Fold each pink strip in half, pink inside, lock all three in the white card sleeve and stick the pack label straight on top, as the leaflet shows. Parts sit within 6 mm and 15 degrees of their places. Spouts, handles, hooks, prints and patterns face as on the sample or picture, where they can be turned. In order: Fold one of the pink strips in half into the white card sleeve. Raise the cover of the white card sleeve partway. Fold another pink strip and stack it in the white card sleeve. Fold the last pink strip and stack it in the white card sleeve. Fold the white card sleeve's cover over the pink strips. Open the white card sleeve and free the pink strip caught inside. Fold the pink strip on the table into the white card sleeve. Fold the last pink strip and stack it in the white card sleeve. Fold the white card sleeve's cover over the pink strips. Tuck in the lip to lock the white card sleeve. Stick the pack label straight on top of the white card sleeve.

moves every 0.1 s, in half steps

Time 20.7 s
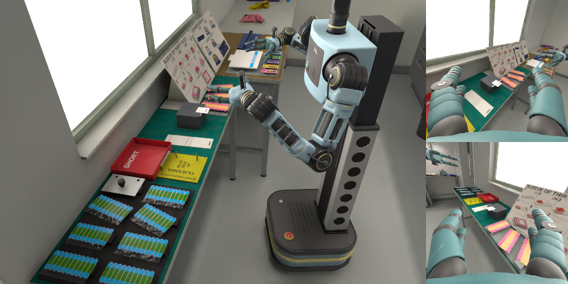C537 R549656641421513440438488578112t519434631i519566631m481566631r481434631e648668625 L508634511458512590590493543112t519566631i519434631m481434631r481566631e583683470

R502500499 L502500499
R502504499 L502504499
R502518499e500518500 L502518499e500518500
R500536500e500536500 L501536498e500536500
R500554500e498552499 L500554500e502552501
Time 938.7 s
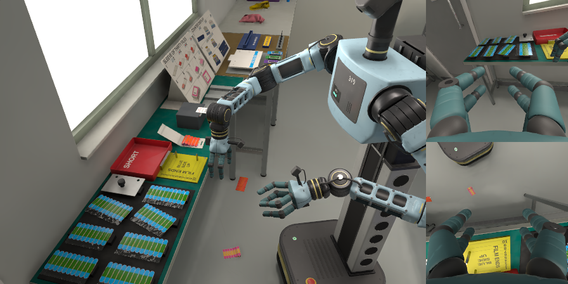C537 R500702480501599488468489406084t519450631i519550631m481550631r481450631e545647549 L531683418405530498503517598040t519528631i519472631m481472631r481528631e648659379

R578570469466590490500e580618533
R575560481464602487500e596616535
R567550499460614486500e613612541
R556542523461624484500e631602544
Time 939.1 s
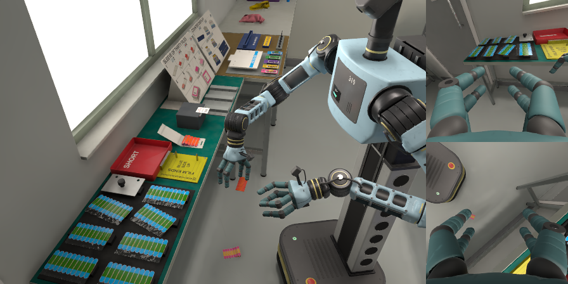C537 R513713476493594467418476449084t519450631i519550631m481550631r481450631e559667555 L531683418405530498503517598040t519528631i519472631m481472631r481528631e648659379

R546532547462632482500e645590546
R538524574462638482500e653572547
R532516600463638485500e659554548
R528508621466636488500
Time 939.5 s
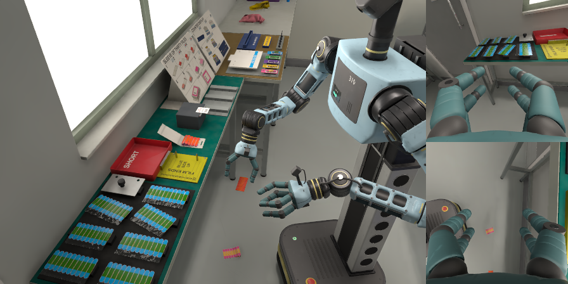C537 R519717488472587460406482528084t519450631i519550631m481550631r481450631e584680562 L531683418405530498503517598040t519528631i519472631m481472631r481528631e648659379

R528500636469630493500
R530492643474620496500e646500542
R532484642477610501500e632486540
R533476633480596504500e616476537
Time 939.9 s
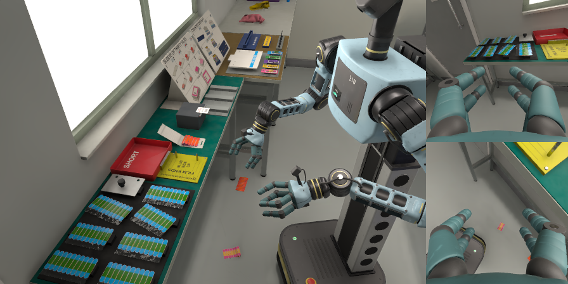C537 R523715512450582473445494583084t519450631i519550631m481550631r481450631e609681570 L531683418405530498503517598040t519528631i519472631m481472631r481528631e648659379

R531470618484582510500e599472530
R528470600488568511500e583472523
R522472580491552510500e564474517
R516478557493536508500e545480511
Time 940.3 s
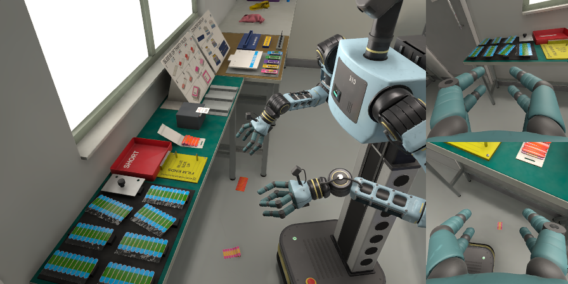C537 R527710527439578487478499597084t519450631i519550631m481550631r481450631e624676575 L531683419405530498503517598040t519528631i519472631m481472631r481528631e648659379

R510486535496522505500e525488506
Re512494502
hold
hold
hold
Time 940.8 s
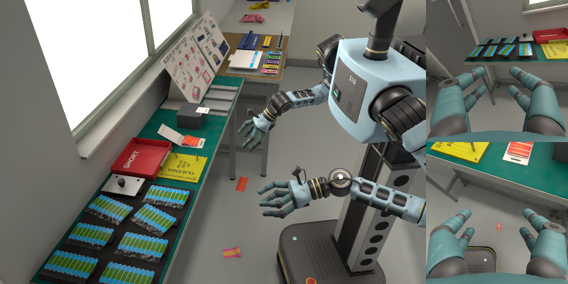C537 R528709532436576492487500599084t519450631i519550631m481550631r481450631e628675576 L531683418405530498503517598040t519528631i519472631m481472631r481528631e648659379

hold
hold
hold
hold
R501500498
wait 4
R500504500 L502502501
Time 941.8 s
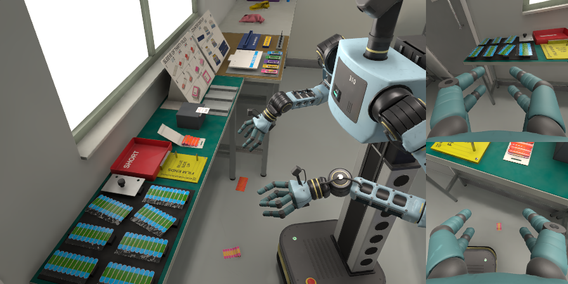C537 R528709531436577492487500599084t519450631i519550631m481550631r481450631e628675575 L531683418405530498503517598040t519528631i519472631m481472631r481528631e648659379

R500510500e500512500 L502510501e500510500
R502518501e500520500 L502518501e500520500
R502526501e499530502 L500526500e499528498
R502532501e499536502 L500532500e498536499
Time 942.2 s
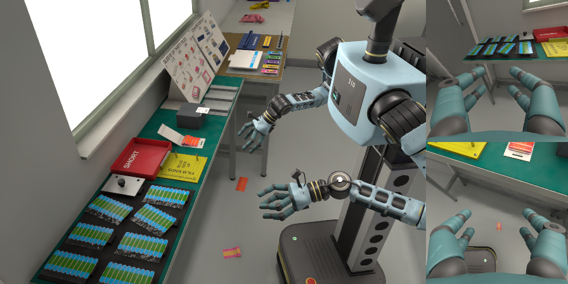C537 R528712531436577492487500599084t519450631i519550631m481550631r481450631e628677575 L531686418405530498503517598040t519528631i519472631m481472631r481528631e648661379

R500542500e498544499 L500542500e500544500
R500550500e498550499 L502550501e500550500
R500558500e501554498 L502558501e501556502
R502564501e502556499 L502564501e503558505
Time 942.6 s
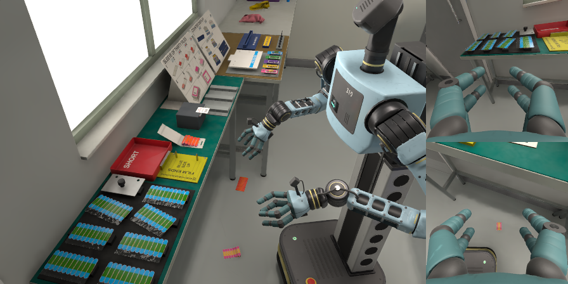C537 R528721531436577492487500599084t519450631i519550631m481550631r481450631e628685575 L531695418405530498503518598040t519528631i519472631m481472631r481528631e648669379

R502564501e502556499 L500564500e502560507
R502562501e501556498 L500562500e503558505
R500556500e500554500 L500556500e499556502
R499554502e500554500 L502554501e500554500
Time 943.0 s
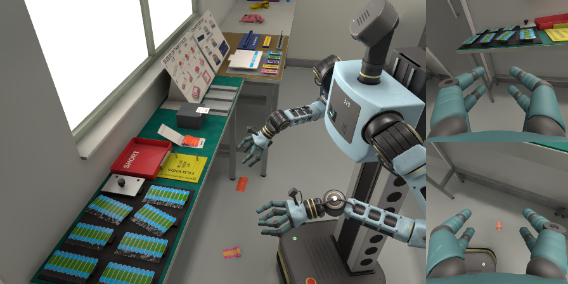C537 R528731531436576492487500599084t519450631i519550631m481550631r481450631e628695575 L531705418405530498503517598040t519528631i519472631m481472631r481528631e649679380

R499554502e500554500 L502554501e500554500
R502554501e500554500 L502554501e500554500
R502552501e500554500 L500552500e499554498
R502552501e500554500 L500552500e498554499
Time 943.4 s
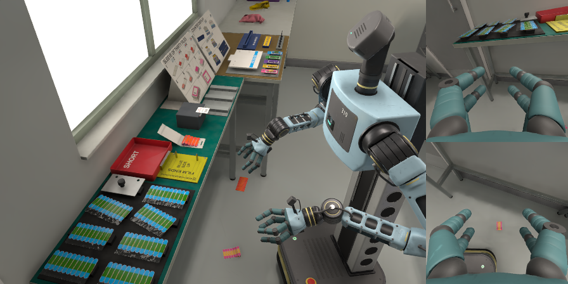C537 R528740531436577492487500599084t519450631i519550631m481550631r481450631e628704575 L531714418405530498503517598040t519528631i519472631m481472631r481528631e649688380

R500554500e500554500 L500554500e500554500
R500554500e500554500 L501554502e500554500
R500552500e498554499 L501552502e500554500
R502552501e500554500 L500550500e499552498
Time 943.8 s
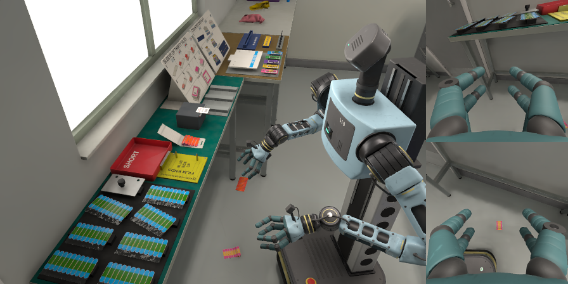C537 R528749531436577492487500599084t519450631i519550631m481550631r481450631e628713575 L531723419405530498503517598040t519528631i519472631m481472631r481528631e649697380

R502554501e500554500 L500554500e500554500
R500554500e500554500 L500554500e500554500
R500554500e498554499 L502554501e500554500
R500552500e498554499 L502550501e501552498
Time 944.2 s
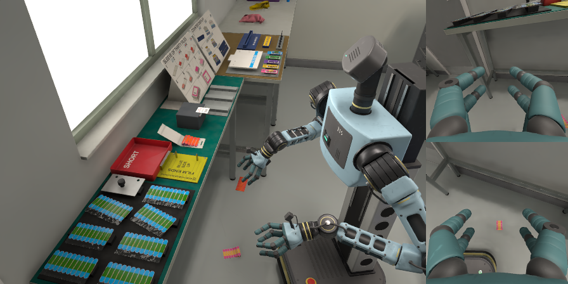C537 R528758531436577492487500599084t519450631i519550631m481550631r481450631e628722575 L531732419405530498503517598040t519528631i519472631m481472631r481528631e649706380

R502554501e500554500 L502554501e500554500
R502554501e500554500 L500554500e500554500
R500552500e500554500 L500554500e500554500
R500550500e498554499 L500550500e500552500
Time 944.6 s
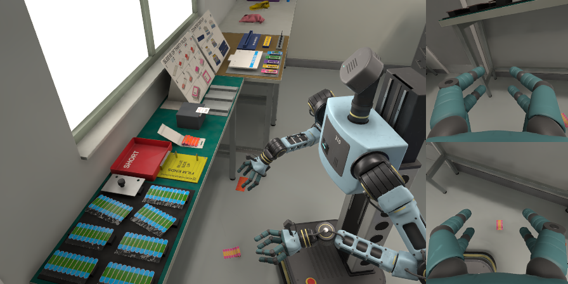C537 R528767531436577492487500599084t519450631i519550631m481550631r481450631e628731575 L531741418405530498503517598040t519528631i519472631m481472631r481528631e649715380

R500552500e500554500 L500552500e500554500
R500552500e500554500 L502552501e500554500
R501554502e500554500 L502554501e500554500
R501556502e500554500 L502556501e500554500
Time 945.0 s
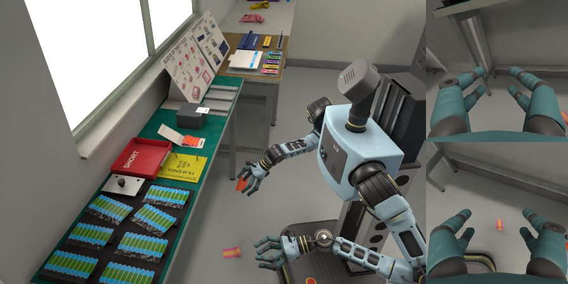C537 R528775531436577492487500599084t519450631i519550631m481550631r481450631e628740575 L531749418405530498503517598040t519528631i519472631m481472631r481528631e649724380

R502556501e500554500 L500556500e500556500
R500556500e498556499 L500554500e500556500
R500554500e498556499 L500552500e498556499
R500554500e498556499 L500554500e500556500
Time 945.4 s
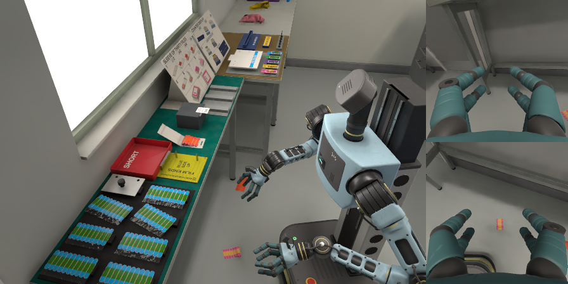C537 R528785531436577492487500599084t519450631i519550631m481550631r481450631e628749575 L531758418405530498503517598040t519528631i519472631m481472631r481528631e649734380

R500554500e500556500 L500556500e500556500
R500554500e500556500 L502556501e500554500
R500556500e500556500 L501554502e500554500
R500554500e500554500 L501554502e500554500
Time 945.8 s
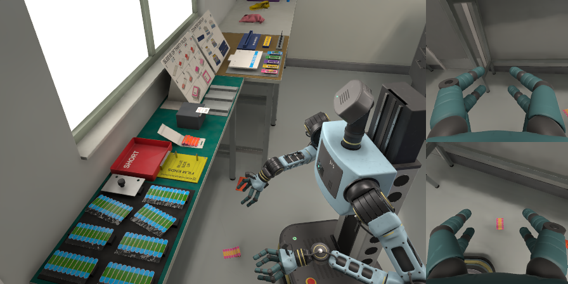C537 R528794531436577492487500599084t519450631i519550631m481550631r481450631e628758575 L531768418405530498503517598040t519528631i519472631m481472631r481528631e649743380

R502552501e500554500 L500552500e498552499
R502552501e500554500 L500552500e499552498
R502550501e500554500 L500548500e499552498
R500544500e498554501 L500544500e497550495
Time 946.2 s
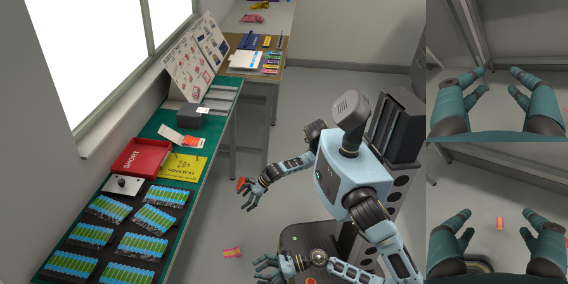C537 R528804531436577492487500599084t519450631i519550631m481550631r481450631e628767575 L531778419405530498503517598040t519528631i519472631m481472631r481528631e648752380

R500536500e496550501 L500536500e498544493
R500528500e498538501 L500528500e497534495
R500520500e498524501 L502520501e499522498
L502512501
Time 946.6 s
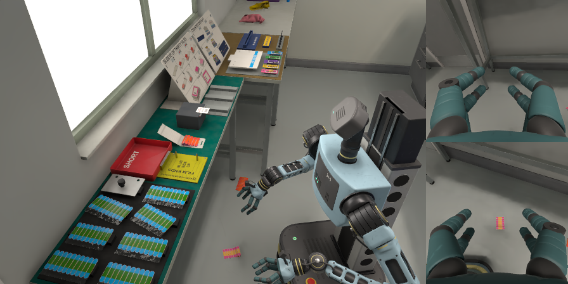C537 R528808531436576492487500599084t519450631i519550631m481550631r481450631e628774575 L531782418405530498503517598040t519528631i519472631m481472631r481528631e648758379

hold
R500504500
hold
hold
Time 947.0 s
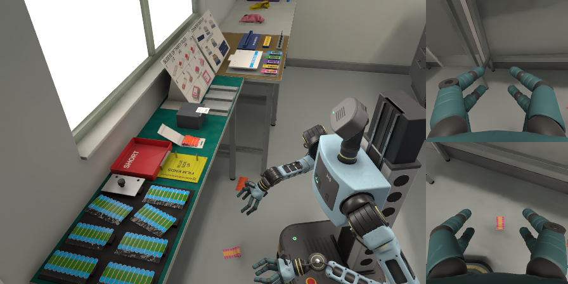C537 R528809531436577492487500599084t519450631i519550631m481550631r481450631e628775576 L531783419405530498503517598040t519528631i519472631m481472631r481528631e648759379

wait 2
R502504501 L500506500
R502516501e500518500 L500516500e500518500
R500532500e500536500 L500532500e500536500
R500550500e501552498 L500550500e500550500
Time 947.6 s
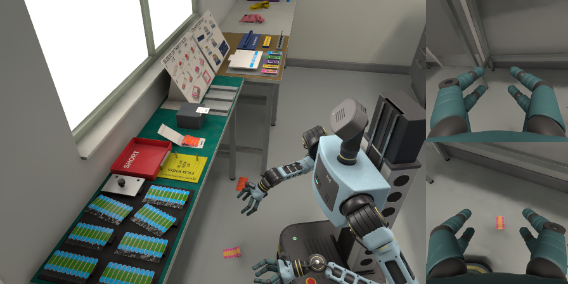C537 R528810531436577492487500599084t519450631i519550631m481550631r481450631e628777575 L531784418405530498503517598040t519528631i519472631m481472631r481528631e648761379

R500562500e501556498 L500562500e503558505
R500566500e502556499 L500564500e502560507
R500564500e501556498 L500564500e503560505
R500558500e500556500 L500558500e501556502
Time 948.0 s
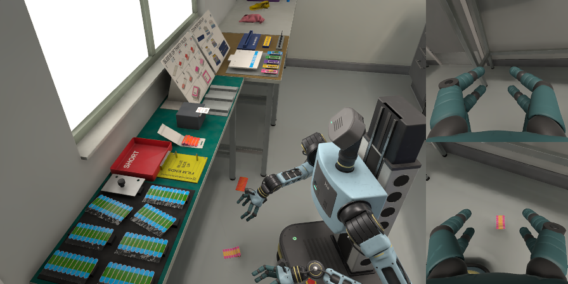C537 R528820531436576492487500599084t519450631i519550631m481550631r481450631e628786575 L531794418405530498503517598040t519528631i519472631m481472631r481528631e649771380

R502554501e500554500 L502554501e500554500
R502554501e500554500 L502552501e500554500
R501552502e500554500 L502552501e498554499
R499554502e500556500 L500554500e500556500
